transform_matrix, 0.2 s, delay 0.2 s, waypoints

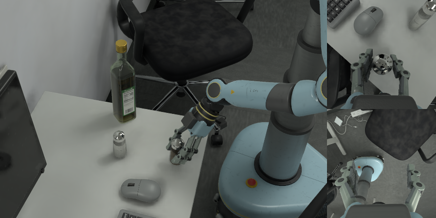R 516 -241 959, 0 0 -100, 0 -100 0, 104. L 258 543 808, 36 45 -82, 77 -64 -1, 41. Camera -50 1356 1870, 27 -65 -71, -91 -41 2
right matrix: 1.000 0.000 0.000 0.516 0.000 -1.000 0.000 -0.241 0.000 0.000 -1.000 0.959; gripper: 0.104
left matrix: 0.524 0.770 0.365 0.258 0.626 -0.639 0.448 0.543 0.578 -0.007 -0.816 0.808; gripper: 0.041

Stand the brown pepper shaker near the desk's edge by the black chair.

right matrix: 1.000 0.000 0.001 0.516 0.000 -1.000 0.000 -0.241 0.001 0.000 -1.000 0.959
left matrix: 0.527 0.765 0.372 0.256 0.624 -0.645 0.441 0.542 0.577 0.000 -0.817 0.805; gripper: 0.038
